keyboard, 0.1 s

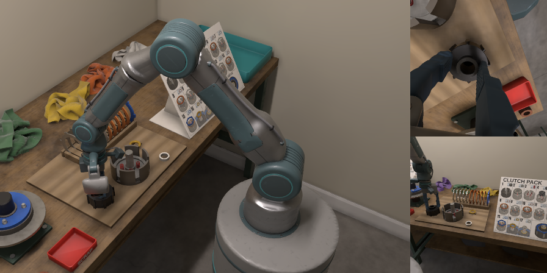R -269 1046 939, 2 100 -8, 18 -8 -98, 48. Base. Camera 1108, 3 65 76, 100 -5 0

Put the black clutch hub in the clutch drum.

> x17
